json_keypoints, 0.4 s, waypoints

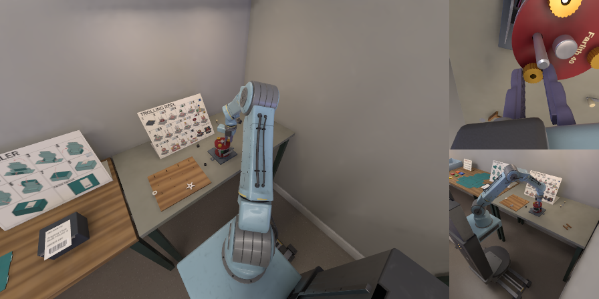R 531 -314 918, 0 0 -100, 88 47 0, 19. Base. Camera 5 135 1512, 57 -44 -70, -61 -79 0
{"arm": {"points": [530.9, -313.9, 1038.3, 513.9, -323.0, 918.3, 548.2, -304.5, 918.4]}, "base": [0.0, 0.0, 0.000]}

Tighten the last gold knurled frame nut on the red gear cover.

{"arm": {"points": [530.1, -309.6, 1038.3, 515.5, -310.0, 918.3, 545.0, -309.0, 918.3]}, "base": [0.0, -0.1, 0.000]}
